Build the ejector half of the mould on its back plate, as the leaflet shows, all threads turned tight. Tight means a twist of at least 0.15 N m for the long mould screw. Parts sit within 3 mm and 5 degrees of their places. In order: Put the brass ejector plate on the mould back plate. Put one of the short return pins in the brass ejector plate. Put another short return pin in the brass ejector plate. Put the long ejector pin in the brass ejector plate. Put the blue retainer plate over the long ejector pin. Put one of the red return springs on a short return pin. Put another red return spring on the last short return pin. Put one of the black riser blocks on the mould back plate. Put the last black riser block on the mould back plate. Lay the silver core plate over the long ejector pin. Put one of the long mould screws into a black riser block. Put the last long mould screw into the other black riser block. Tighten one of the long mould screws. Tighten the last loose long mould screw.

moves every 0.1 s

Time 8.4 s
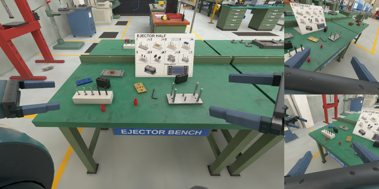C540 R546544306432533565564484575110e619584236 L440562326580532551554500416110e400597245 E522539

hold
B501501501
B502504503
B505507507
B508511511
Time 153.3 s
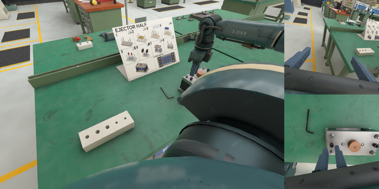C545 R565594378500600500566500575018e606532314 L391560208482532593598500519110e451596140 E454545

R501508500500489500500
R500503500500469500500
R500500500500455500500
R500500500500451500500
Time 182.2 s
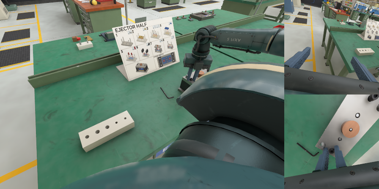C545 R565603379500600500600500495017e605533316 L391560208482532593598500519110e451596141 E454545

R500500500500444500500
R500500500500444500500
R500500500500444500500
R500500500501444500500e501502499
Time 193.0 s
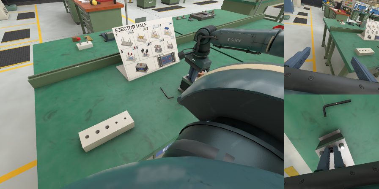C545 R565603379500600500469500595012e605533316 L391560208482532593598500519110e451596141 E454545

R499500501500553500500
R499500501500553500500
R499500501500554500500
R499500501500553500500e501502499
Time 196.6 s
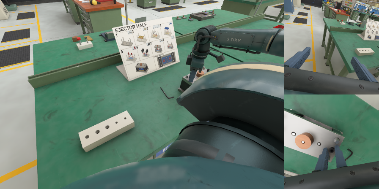C545 R564603379500600500470500405018e605533316 L391560208482532593598500519110e451596140 E454545

R501498500
R501487500
R502474501500499500500
R508465505500495500500
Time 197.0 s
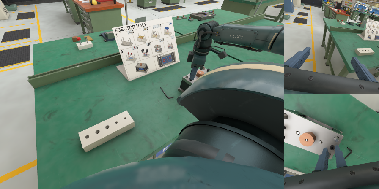C545 R565599379500600500470500405018e606532315 L391560208482532593598500519110e451596140 E454545

R517465511500490500500
R526476517500485500500
R531490521500482500500
R533497522500481499500
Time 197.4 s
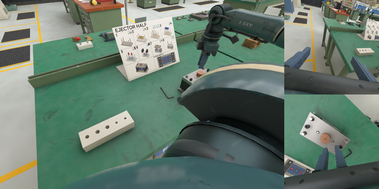C545 R575587386500600500490500401018e605532316 L391560208482532593598500519110e451596141 E454545

R533498522500481499500e495506508
R533499522501481499500
R531503521501481500500
R524514516501486500500
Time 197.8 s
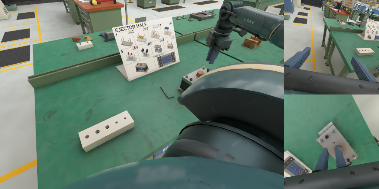C545 R589586395500600500518500402018e603534320 L391560208482532593598500519110e451596140 E454545

R515524510500491499500
R507523505
R502515502501495500500
R500507500501478500500
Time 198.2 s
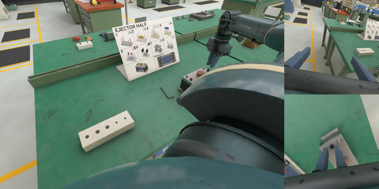C545 R593595398500600500528500404018e601535322 L391560208482532593598500519110e451596140 E454545

R500502500500458500500
R500500500500449500500
R500500500500447499500
R500500500500447499500e501503499
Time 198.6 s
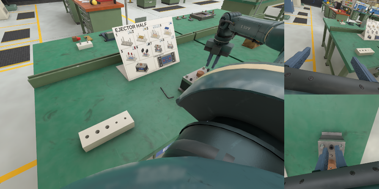C545 R593596398500600500583500444018e601534322 L391560208482532593598500519110e451596140 E454545

R499500500500446500500
R500500500500446500500
R500500500500447500500
R500500500500447500500
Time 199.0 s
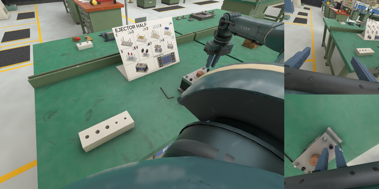C545 R593596398500600500598500520018e601535322 L391560208482532593598500519110e451596141 E454545

R500500500500447500500
R500500500500447499500
R500500500500447499500e500503502
R500500500499447500500
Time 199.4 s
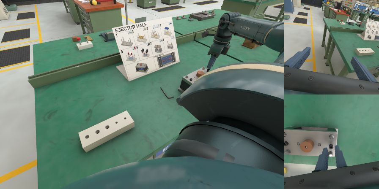C545 R593596398501600500555499584018e601535322 L391560208482532593598500519110e451596141 E454545

R500500500499447500500
R500500500500447500500
R500500500500450500500
R500499500500469500500
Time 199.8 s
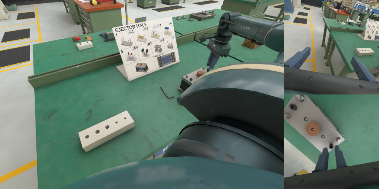C545 R593596398500600500481500598018e601535322 L391560208482532593598500519110e451596140 E454545

R500500500500489500500
R500500500500498500500
hold
R500501500
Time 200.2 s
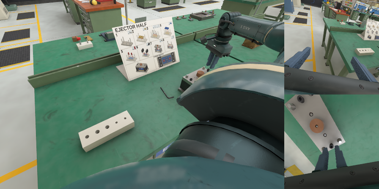C545 R593596398500600500471500596018e601535322 L391560208482532593598500519110e451596140 E454545

R500506500
R500512500
R500514500
R500513499
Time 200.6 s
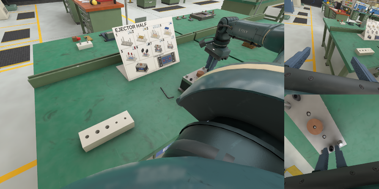C545 R593600398500600500471500596018e601535323 L391560208482532593598500519110e451596140 E454545

R500509499
R500505500
R500502501
hold
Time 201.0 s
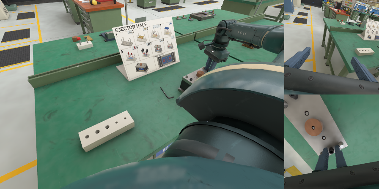C545 R593603398500600500471500596018e601535323 L391560208482532593598500519110e451596140 E454545

hold
R500500500500500500488
hold
hold
hold
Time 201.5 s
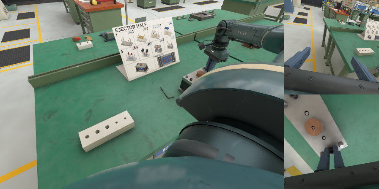C545 R593603398500600500471500596012e601535323 L391560208482532593598500519110e451596140 E454545

R500500500500504500500
R500500500500523500500
R500500500500544500500e501504500
R500500500500554500500
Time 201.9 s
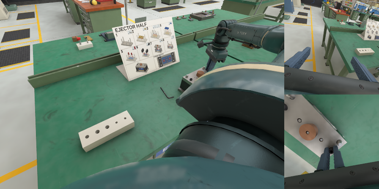C545 R593602398500600500504500600012e601536323 L391560208482532593598500519110e451596140 E454545

R500500500500556500500
R500500500500556500500
R500500501500556500500
R500500501501556500500
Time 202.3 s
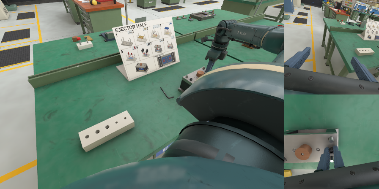C545 R593603397500600499577500564012e601535323 L391560208482532593598500519110e451596141 E454545

R500500501501556500500
R501500501501556500500
R501500502500556500500e500503500
R501500502500556500500
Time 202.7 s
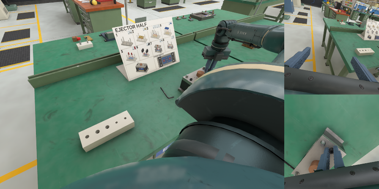C545 R593603397500600499599500487012e601535323 L391560208482532593598500519110e451596141 E454545

R501500502501556500500
R502500502501556499500
R502500501501557499500
R502500501501556499500
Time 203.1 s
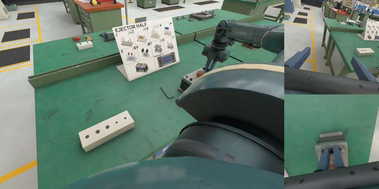C545 R592603397500600499556500417012e601535323 L391560208482532593598500519110e451596141 E454545

R502500501500556500500
R503500501500556500500e500501500
R503500501500556499500
R503500500500557499500
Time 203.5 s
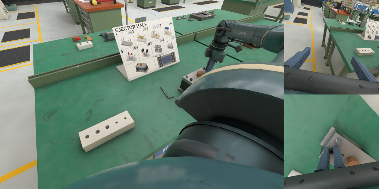C545 R592603398500600499477499403012e600535323 L391560208482532593598500519110e451596140 E454545

R503500500500557499500
R503500500500556499500e501503499
R502500500500552499500
R502500499500533500500
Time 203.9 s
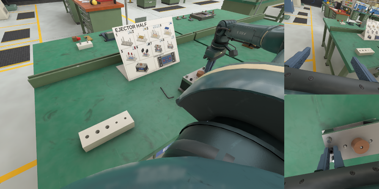C545 R592603398500600500413500450012e600535323 L391560208482532593598500519110e451596140 E454545

R502500499500513500500
hold
hold
R502500499500499499510
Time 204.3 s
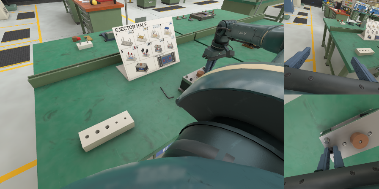C545 R592603398500600500408500460012e601535323 L391560208482532593598500519110e451596140 E454545

R502500499500499499505
hold
hold
R500500500500496500500
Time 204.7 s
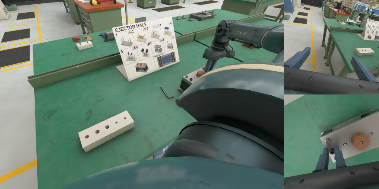C545 R593603398501600500408500460017e601535323 L391560208482532593598500519110e451596140 E454545

R500500500500477500500
R500500500500456500500
R500500500499446500500
R500500500499444500500
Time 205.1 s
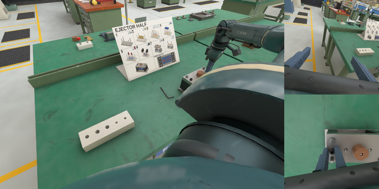C545 R593603398500600500442500418017e600535323 L391560208482532593598500519110e451596140 E454545

R500500500500444500500
R500500500500444500500
R500500500500444500500
R499500500500444500500e501503500
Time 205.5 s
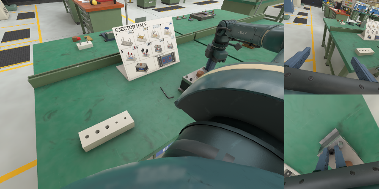C545 R593603398500600499522499402017e600534323 L391560208482532593598500519110e451596140 E454545

R500500500500444500500
R500500500500444500500
R500500500500444500500
R499500500500444500500
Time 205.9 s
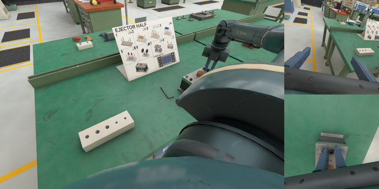C545 R593603398500600500587500450017e601535323 L391560208482532593598500519110e451596140 E454545

R500500500500444500500
R500500500500444500500e501503500
R500500500500444500500
R500500501500444500500
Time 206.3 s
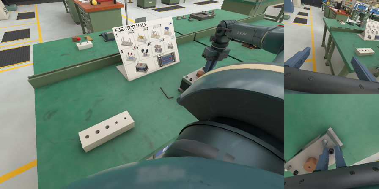C545 R593603398500600500595500531017e601536323 L391560208482532593598500519110e451596141 E454545

R500500500500444500500
R500499500500445500500
R500500500500444500500
R500500500500444500500
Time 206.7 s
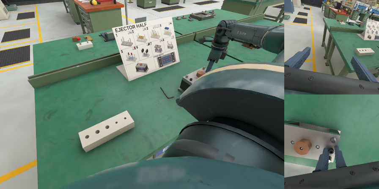C545 R593603398500600500541500591017e601535323 L391560208482532593598500519110e451596141 E454545

R500500500500444500500e501503500
R500500500500444500500
R500500500500444500500
R500500500500444499500
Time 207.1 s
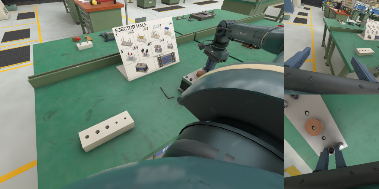C545 R593603398500600500460500592017e601536323 L391560208482532593598500519110e451596141 E454545

R500500500500444499500
R500500500499444500500
R500500500499445500500e500503501
R500500500500448500500
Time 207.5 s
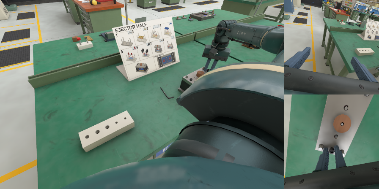C545 R593603398500600500406501533017e601536323 L391560208482532593598500519110e451596141 E454545

R499500500500467500500
R500500500500488500500
hold
R500500500500500500490
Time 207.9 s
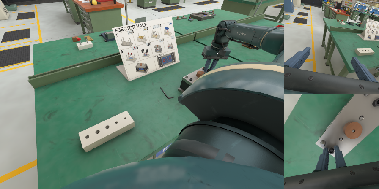C545 R593603398500600500400500503017e601536323 L391561208482532593598500519110e451596141 E454545

hold
hold
hold
R500500500500504500500
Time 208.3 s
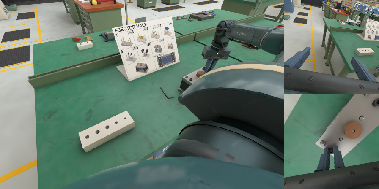C545 R592603398500600500400500503012e601536323 L391560208482532593598500519110e451596141 E454545

R500500500500524500500
R500500500500544500500
R500500500500554500500
R500500500500555500500
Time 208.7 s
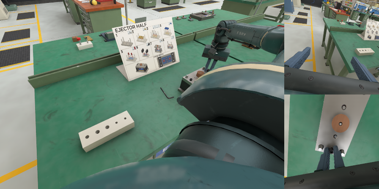C545 R593603398500600500416500555012e601536323 L391560208482532593598500519110e451596141 E454545

R500500500500556500500e500502501
R500500500500556500500
R500500500500556500500
R500500501500556500500
